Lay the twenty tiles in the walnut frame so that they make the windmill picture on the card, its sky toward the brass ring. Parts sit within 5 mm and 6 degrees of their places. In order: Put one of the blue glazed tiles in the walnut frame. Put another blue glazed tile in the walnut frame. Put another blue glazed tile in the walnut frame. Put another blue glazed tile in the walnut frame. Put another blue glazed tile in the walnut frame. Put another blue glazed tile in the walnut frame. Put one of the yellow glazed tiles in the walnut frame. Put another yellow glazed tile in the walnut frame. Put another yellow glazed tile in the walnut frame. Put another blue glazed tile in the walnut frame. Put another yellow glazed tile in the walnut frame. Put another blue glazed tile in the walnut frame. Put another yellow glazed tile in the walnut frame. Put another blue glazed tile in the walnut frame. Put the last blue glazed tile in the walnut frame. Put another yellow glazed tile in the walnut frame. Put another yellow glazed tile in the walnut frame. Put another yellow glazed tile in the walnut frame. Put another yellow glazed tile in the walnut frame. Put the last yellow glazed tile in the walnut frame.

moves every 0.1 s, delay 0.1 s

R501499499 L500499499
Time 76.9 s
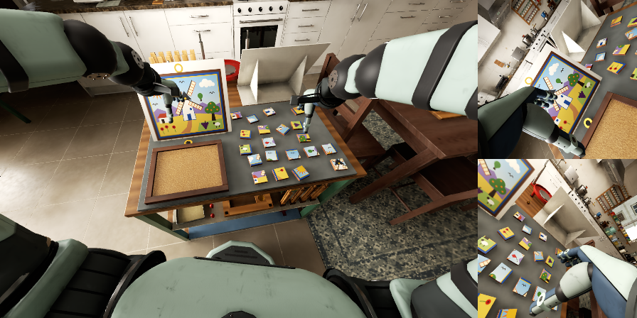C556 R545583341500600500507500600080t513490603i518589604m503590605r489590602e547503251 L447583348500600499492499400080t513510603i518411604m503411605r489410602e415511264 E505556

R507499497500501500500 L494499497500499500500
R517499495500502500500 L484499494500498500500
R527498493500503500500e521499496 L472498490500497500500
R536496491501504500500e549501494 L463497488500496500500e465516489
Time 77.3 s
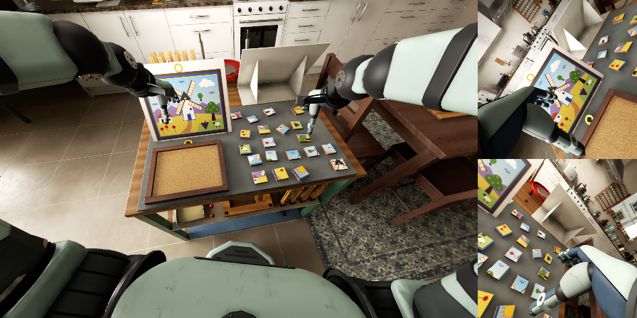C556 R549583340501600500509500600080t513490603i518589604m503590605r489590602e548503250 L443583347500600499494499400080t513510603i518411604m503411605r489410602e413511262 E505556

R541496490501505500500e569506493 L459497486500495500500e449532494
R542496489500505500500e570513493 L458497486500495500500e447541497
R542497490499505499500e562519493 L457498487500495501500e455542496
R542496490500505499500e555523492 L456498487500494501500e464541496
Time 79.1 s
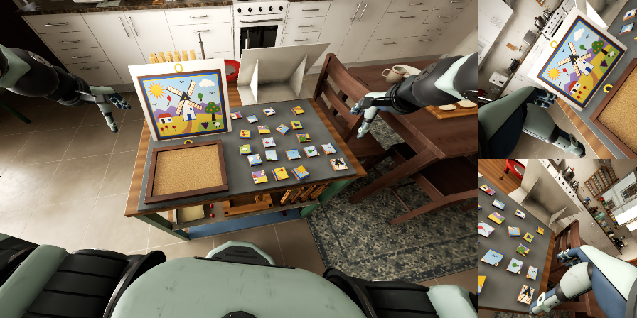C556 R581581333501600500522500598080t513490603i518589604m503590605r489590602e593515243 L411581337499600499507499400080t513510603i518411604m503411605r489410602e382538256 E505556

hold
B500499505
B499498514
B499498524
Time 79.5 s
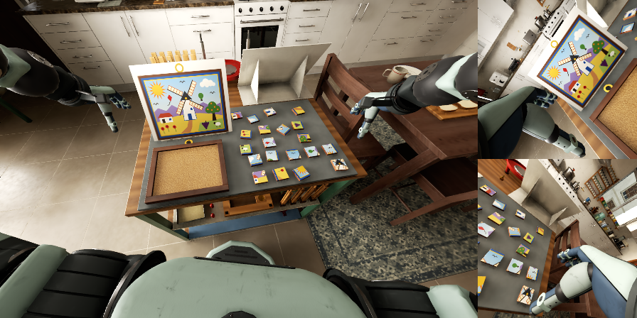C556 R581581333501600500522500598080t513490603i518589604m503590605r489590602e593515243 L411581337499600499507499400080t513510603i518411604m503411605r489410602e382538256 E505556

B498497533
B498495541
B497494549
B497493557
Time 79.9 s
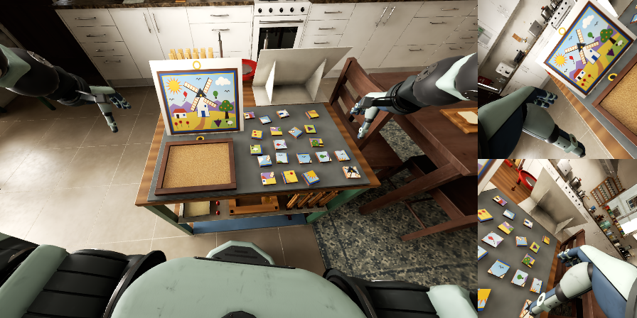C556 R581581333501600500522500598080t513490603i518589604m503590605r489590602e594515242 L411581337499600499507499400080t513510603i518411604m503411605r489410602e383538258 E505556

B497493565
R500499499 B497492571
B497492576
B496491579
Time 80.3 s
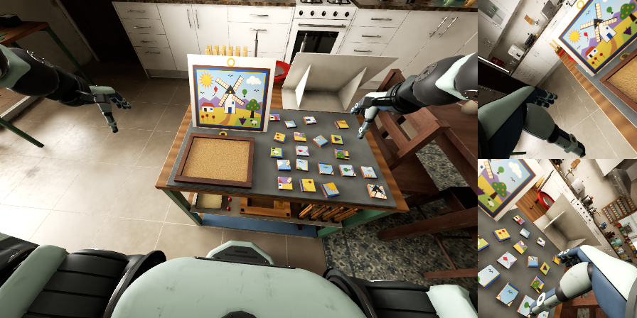C556 R581581333501600500522500598080t513490603i518589604m503590605r489590602e593515241 L411581337499600499507499400080t513510603i518411604m503411605r489410602e383538259 E505556

B496490582
B496490584
B496490585
B496491584
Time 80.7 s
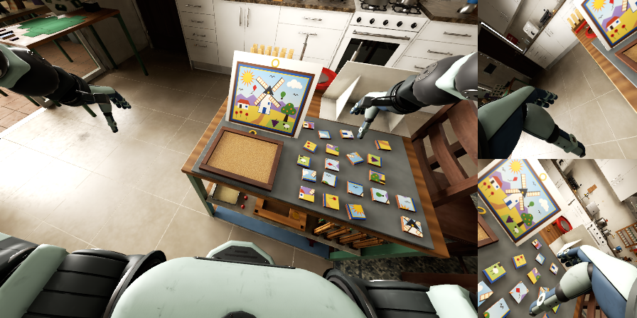C556 R581581333501600500522500598080t513490603i518589604m503590605r489590602e593515241 L411581337499600499507500400080t513510603i518411604m503411605r489410602e383538259 E505556

B496490584
B496491580
B496491576
B497492573
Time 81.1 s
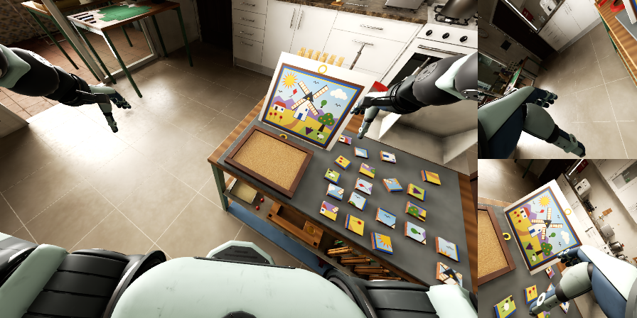C556 R581581333501600500522500598080t513490603i518589604m503590605r489590602e593515241 L411581337499600499507499400080t513510603i518411604m503411605r489410602e383538259 E505556

B497492568
B497493560
B497494554
B498495545
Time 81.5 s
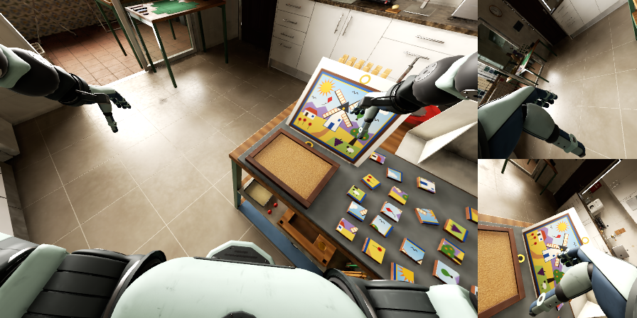C556 R581581333501600500522500598080t513490603i518589604m503590605r489590602e593515242 L411581337499600499507499400080t513510603i518411604m503411605r489410602e383538258 E505556

B498496537
B499497528
B499498519
B499499509
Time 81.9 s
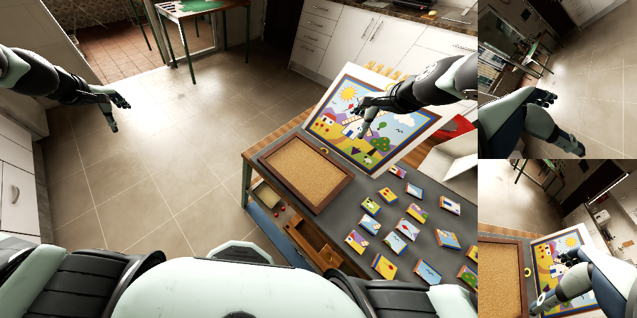C556 R581581333501600500522500598080t513490603i518589604m503590605r489590602e593515243 L411581337499600500507500400080t513510603i518411604m503411605r489410602e382538257 E505556

hold
hold
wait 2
E496500
E479500
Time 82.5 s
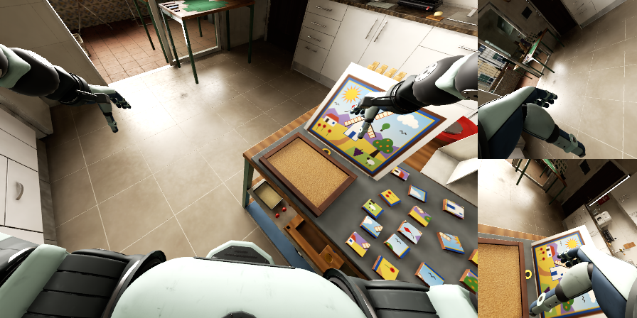C556 R581581333501600500522500598080t513490603i518589604m503590605r489590602e593515243 L411581337499600499507499400080t513510603i518411604m503411605r489410602e382538256 E505556

E449499
E415499
E384498
E364498
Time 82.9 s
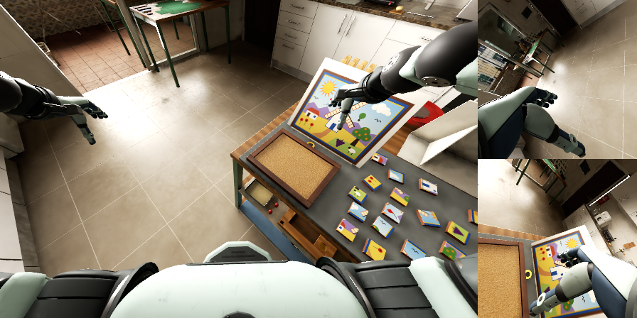C556 R563581346501600500506500600080t513490603i518589604m503590605r489590602e590515259 L394581321499600499523499403080t513510603i518411604m503411605r489410602e379538236 E496556

E358498
E365498
E388498
E420499
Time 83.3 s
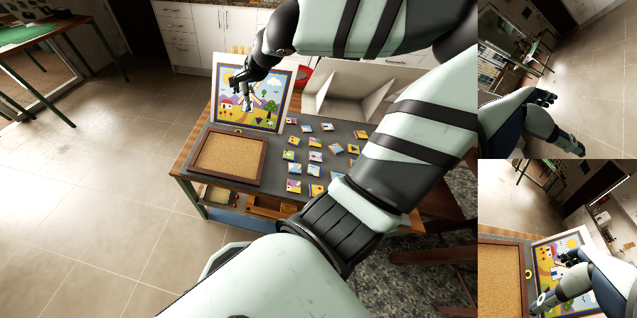C556 R489581363501600500451500587080t513490603i518589604m503590605r489590602e559515304 L361581251500600499572499431080t513510603i518411604m503411605r489410602e395539171 E463555

hold
hold
hold
hold
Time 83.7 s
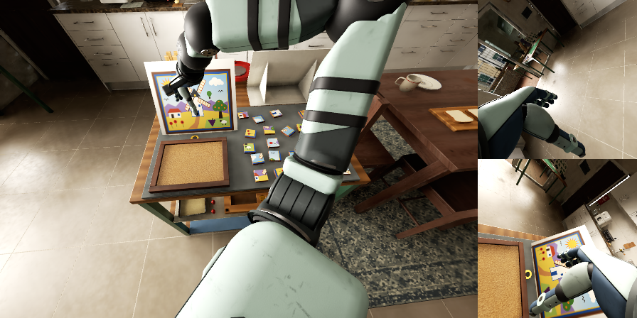C555 R454581356501600500429500571080t513490603i518589604m503590605r489590602e537515318 L361581213500600499588499453080t513510603i518411604m503411605r489410602e414539146 E447555

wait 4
Rr500495501
Ri501500500m501500500r500472498
Ri502500500m502500500r501448478
Rr502452460
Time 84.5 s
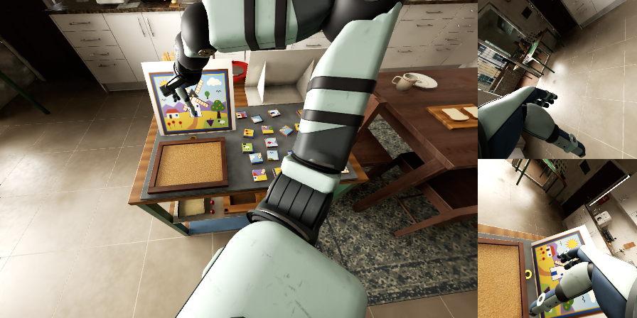C555 R453581355501600500429500570080t513490603i518589604m504590605r490573603e536515318 L361581212500600499589499454080t513510603i518411604m503411605r489410602e415539145 E447555

Rr501472457
Rr500492475
Rr501499492
Rr501500496
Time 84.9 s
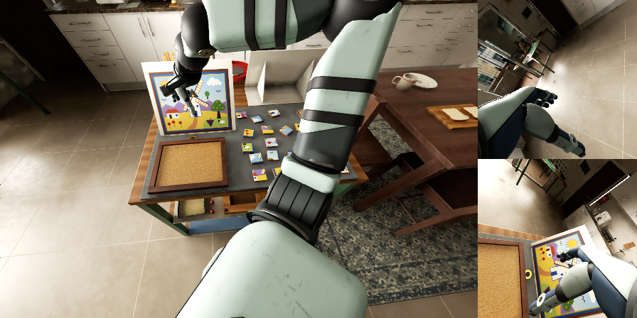C555 R453581355501600500429500570080t513489603i520589604m505590605r491534559e536515318 L361581212500600499589499454080t513510603i518411604m503411605r489410602e415539145 E447555

R505501500500503500500t500503501i500494501m500497500e501502503
R512504500500509500500t500505501i500492501m500495500r500500497e504506507
R521507500500517500500m500495500e505507508
R529511500500525500500t500504501i500496500m500495500e504506506
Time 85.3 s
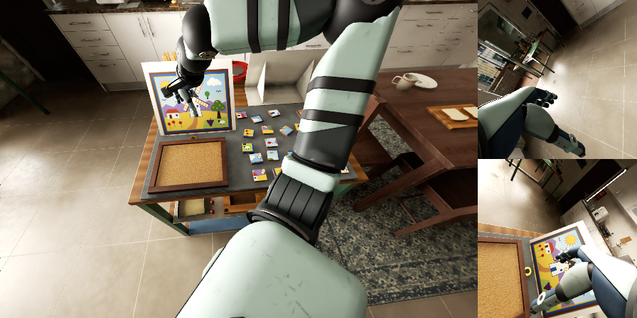C555 R456583355501600500435500576078t513493604i520582605m505586605r492534556e537516320 L361581212500600499589499454080t513510603i518411604m503411605r489410602e415539145 E447555

R534513499501530500500t500505500m500495500e501502502
R538515498501534500500t500503501m500499500e497498498
R540516497500536500500t500516502i500493501m500494501r500500498e492494495
R541516497500537500500t500501500i501500500m500498500r500500499
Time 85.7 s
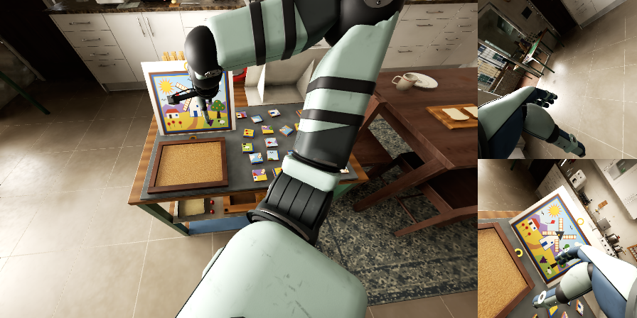C555 R470588355500600500475500597070t513498605i520580605m505582605r492534556e538517321 L361581212500600499589499454080t513510603i518411604m503411605r489410602e415539145 E447555

R540517496500536500500t500505500i500497500m500496500e485488488
R541517495500537500500t500515499i500492500m500491499r500501498e482486484
R540517494500537500500t500496499i500502500m500501500r500500501e479485481
R540517493500537500500e479488483
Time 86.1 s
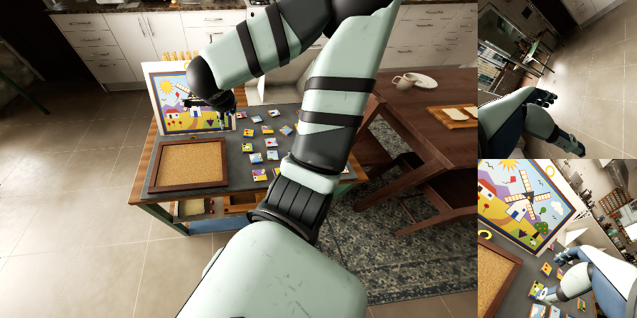C555 R487596353501600500528500596051t513509606i520573606m505575605r492534554e533513316 L361581212500600499589499454080t513510603i518411604m503411605r489410602e415539145 E447555

R540517492500536500500e480491486
R540517492500536501500t500495499e486497496
R539517491500537501500e488500502
R539518490500537500500e490502504
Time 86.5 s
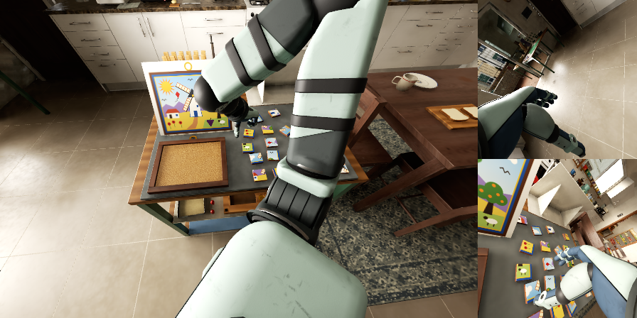C555 R504603350500600500572500569067t513499605i520579606m505580606r492534556e527509311 L361581213500600499589499454080t513510603i518411604m503411605r489410602e415539146 E447555

R539517490500536500500e496505509
R539517489500536500500e505509515
R538517488500537500500e508509515
R538517487500537500500e508508511
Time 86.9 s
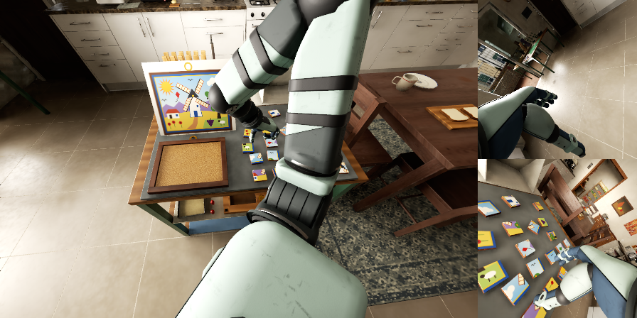C555 R520610346500600500597500523067t513499604i520579606m505580606r492534556e526511314 L361581212500600499589499454080t513510603i518411604m503411605r489410602e415539145 E447555

R538517486500536500500e514509512
R537517485499536500500e518509511
R537518483499537500500e513507507
R536517483500536500500e507503503
